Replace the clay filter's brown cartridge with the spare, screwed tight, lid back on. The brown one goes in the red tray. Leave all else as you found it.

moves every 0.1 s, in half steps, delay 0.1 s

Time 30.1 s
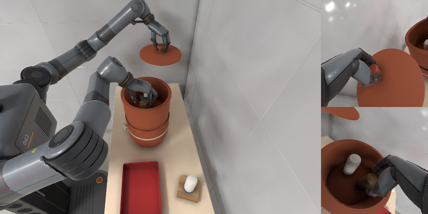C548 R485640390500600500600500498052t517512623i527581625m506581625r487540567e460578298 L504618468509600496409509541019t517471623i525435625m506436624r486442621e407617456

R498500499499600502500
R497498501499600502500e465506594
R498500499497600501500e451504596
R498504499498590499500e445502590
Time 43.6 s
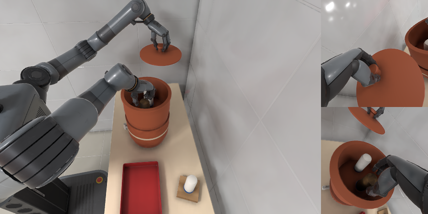C548 R485639390499600500584501554053t517512624i527581625m506581625r487541566e452562289 L505618468509600496409509541019t517471623i525435624m506436624r486442621e408617456

R499498502501600498500
R497498501500600500500e465492594 Lt507463484
R497500501500602500500
R500500500498602499500
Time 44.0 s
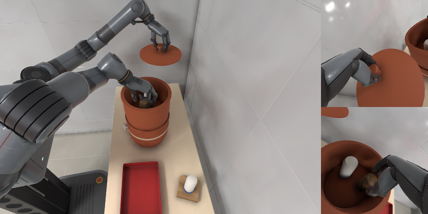C548 R485639390500600500596500472053t517512624i527581625m506581625r487541566e444560308 L504618468509600496409510541019t518471623i525435624m506436624r486442621e407617456

R497500501499600502500
R497500501499600502500e511568575
R498506499499594502500e531592558
R500524496499570502500e528584541 L499494497
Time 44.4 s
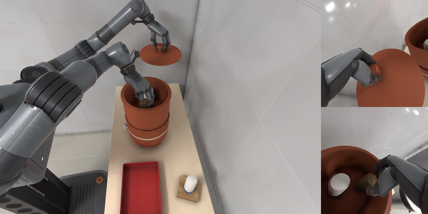C548 R485639391501600500560500420053t517512624i527581625m506581625r487541566e446574324 L504618468509600496409510541019t518471623i525435624m506436624r486442621e407617456

R497536497499542502500e515558526
R495524498500520500500e504526515
hold
hold
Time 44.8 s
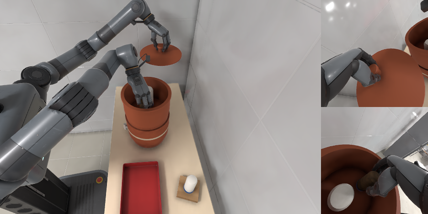C548 R485644391501600499543499410052t517512624i527581625m506580625r487541566e447581328 L504618468509600496409510541019t518471623i525435624m506436624r486442621e407617456

Rm500501500
Rt500503500i500497500m500497500
Rt500509500i499491500m500491500
Rt500512500i499488500m500488500
Rt499507500i500499500m500499500
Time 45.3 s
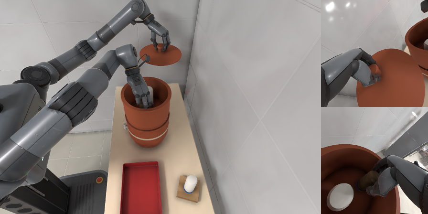C548 R485644390501600499543499410042t517518624i526577625m506575625r487541566e448581327 L505618468509600496409509541019t518471623i525435624m506436624r486442621e407617456

Rt500510498i500496499m500496498r500500499
Rt502527493i499489497m500489495r500500497
Rt504539486i498479495m500480492
Rr500500497
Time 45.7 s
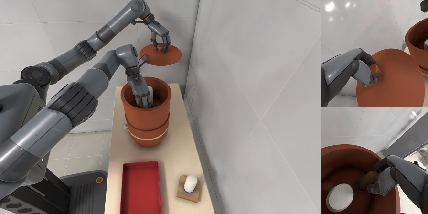C548 R485644390500600499543499410040t517520623i526578625m506576624r487541564e448581328 L505618468509600496409510541019t518471623i525435624m506436624r486442621e407617456

R499498497500494500500t504539485i498475494m500477492r500500497 Lt505463484m500516492
R498498499500472500500
R498498499500448500500r500500497
R497498497502422501500r500500497
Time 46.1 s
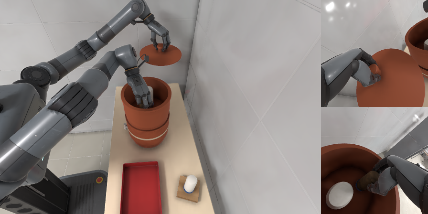C548 R485644390500600499556499417039t516521623i526577624m506576624r487541561e449578323 L504618468509600496409510541019t517471623i525435624m506436624r486442621e407617456

R496496498500402500500e522458420
R496496498500394500500r500501498
R496496498500394500500
R496496498500394500500e526490402
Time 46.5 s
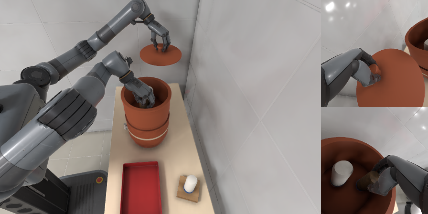C548 R485644390500600499599500486039t516521623i526577625m506576624r487542558e455572304 L505618468509600496409510541019t517471623i525435624m506436624r486442621e408617456

R496496498500396500500t506539485r500501499
R495494498500396500500
R495494498500394500500e519524417
R495494498500400500500
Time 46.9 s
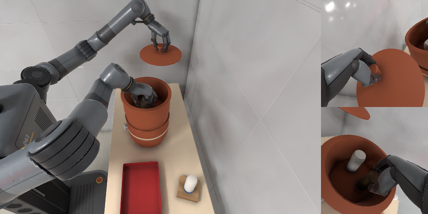C548 R485644389500600499585501552039t516521623i526577625m506576625r486542557e460575285 L505618468509600496409509541019t517471623i525435624m506436624r486442621e407617456

R494494499502406501500
R496494500502412501500
R496492500500416500500
R496492498500418500500
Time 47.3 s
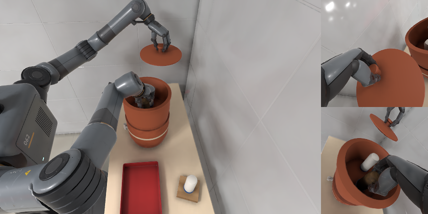C548 R486644389500600499531501595039t516521623i526577625m506576625r486543557e464583277 L505618468509600496409509541019t517471623i525435624m506436624r486442621e407617456

R496492498500416500500
R496492498500412500500
R496492498500404500500t507539485i498477494
R496492498498398499500e507544588
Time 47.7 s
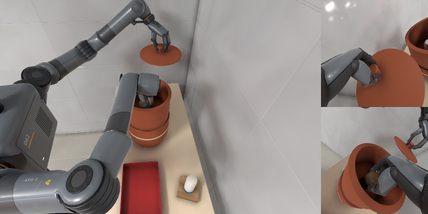C548 R486644389500600499467501594039t516521623i526577625m506575625r486543557e469598285 L505618468509600496409509541019t517471623i525435624m506436624r486442621e407617456

R496492498499396497500e495524607
R496492498501394498500e480518620
R495492498500410500500t506538486i498478495m500479493e470506613 Lt504463484
R495492498498430499500e462494597
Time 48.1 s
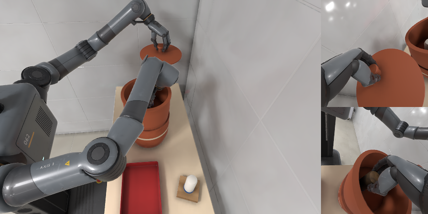C548 R486644390499600500410499544039t517520624i526576625m506575625r486543557e465603309 L505618469509600496409509541019t517471623i525435624m506436624r486442621e407617456

R495492496499458497500
hold
hold
R498490495t503533489i498483496m500484494
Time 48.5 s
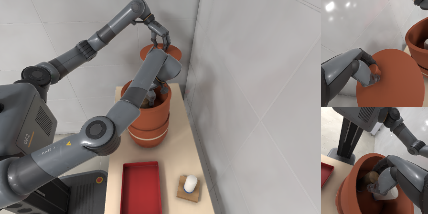C548 R486644390499600500402499520039t518519624i526576625m506574625r486543557e462602317 L505618469509600496409509541019t516471623i525435624m506436624r486442621e407617456

R498486495t501515497i499493499m500493498
R498482495t500499500i500501500m500501500
R499478493501504498500t500499500
R497472492501516498500t500499500i500501500m500501500
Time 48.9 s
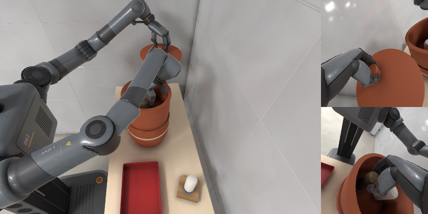C548 R486643390499600500402499520042t518517624i526577625m506575625r486543557e462601316 L505618469508600496409509541019t516471623i525435624m506436624r486442621e407617456

R496478494499536497500t500498500i500502500m500502500
R500490496500564500500t500493500i501506500m500506500r500499503e530492417
R502498496502588501500t499494500r500498506
R500500496502598501500t499496500i500503500r500498507
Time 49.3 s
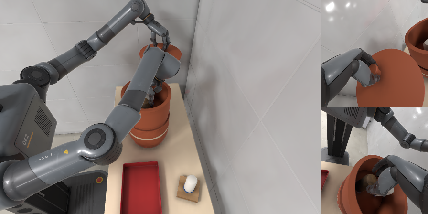C548 R486639390501600499416501554049t518514624i527581625m506579625r487542558e467599300 L504618468509600496409510541019t516471623i525435624m506436624r486442621e407617456

R495498496502600501500t499499500i500499500r500499506e507472394
R493498497502600501500r500500504 Lt506463484
R494498499503600499500
R496500500503594499500t500501500e471418452
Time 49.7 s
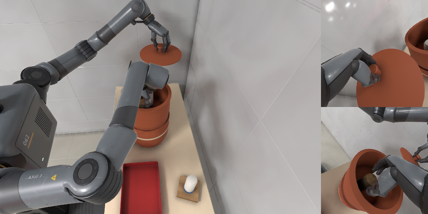C548 R485639389500600498475502597053t517512624i527581625m506581625r487540566e467590280 L504618468509600496410510541019t516471623i525435624m506436624r486442621e408617456

R496500498504586500500r500500501e463408479
R496498498503582499500
R494500499502582501500
R496500500502584501500
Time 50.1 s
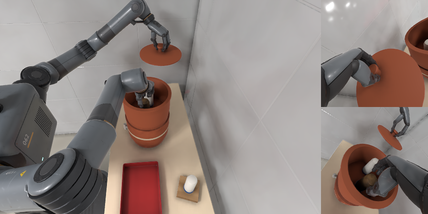C548 R485639389500600499540501592052t517512624i527581625m506581625r487540567e459573279 L504618468509600496409510541019t516471623i525435624m506436624r486442621e407617456

R497500501500592500500e473456547
R497498501500598500500
R497498501500600500500e471468577
R499498502500602500500
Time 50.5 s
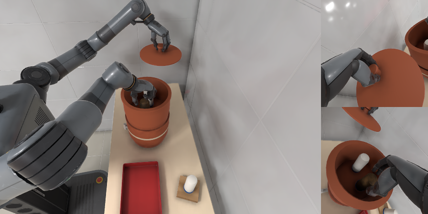C548 R485639390499600499589501545052t517512624i527581625m506581625r487540567e454565292 L504618468509600496409509541019t516471623i525435624m506436624r486442621e407617456

R499498502501602498500
R497500501500600500500e469502596
R497500501500600500500
R497500501500602500500
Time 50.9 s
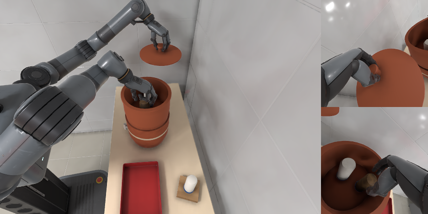C548 R485639390501600500592500462052t517512624i527581625m506581625r487540567e447566312 L504618468509600496409509541019t516471623i525435624m506436624r486442621e407617456

R497500501499602502500
R497506501499592502500e503570569 Lt507463483
R496524498499564502500e517570540
R498536495499538502500e512550523
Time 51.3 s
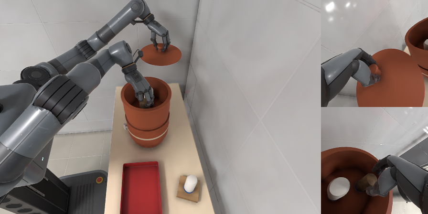C548 R485640391501600500554499416052t517512624i527581625m506581625r487540567e447578326 L504618468509600496409510541019t517471623i525435624m506436624r486442621e407617456

R497522497500518500500
hold
hold
hold
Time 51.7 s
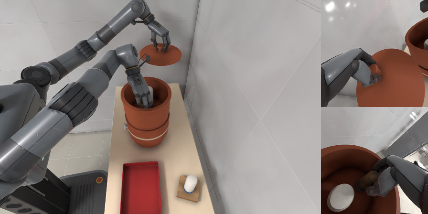C548 R485644391500600499543499410052t517512624i527581625m506580625r487540567e447581328 L504618468509600496409510541019t517471623i525435625m506436624r486442621e407617456

Rt500504500i500496500m500496500
Rt500509500i499490500m500490500
Rt500512500i499491500m500488500
Rt500501500i500499500m500499499
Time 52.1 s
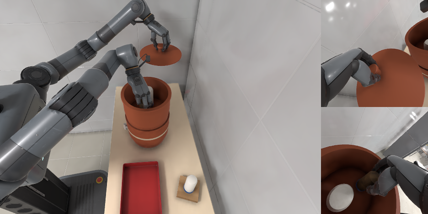C548 R485644390500600499543499410042t517517624i526577625m506575626r487540567e447581328 L505618468509600496409509541019t517471623i525435625m506436624r486442621e407617456

Rt501513497i500495498m500495497r500500498
Rt502529492i499487497m500488495r500500497
Rt504540486i498479495m500480493
Rt504537487m500480493r500500497
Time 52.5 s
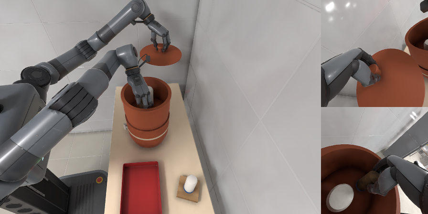C548 R485644390500600499543499410040t517521623i526578624m506576624r487541564e447581328 L505618468509600496409510541019t517471623i525435625m506436624r486442621e407617456

R497498497500492500500t504539485i498475494m500477492r500500497
R496498498500470500500
R496496498500444500500r500500497
R496496498502420501500
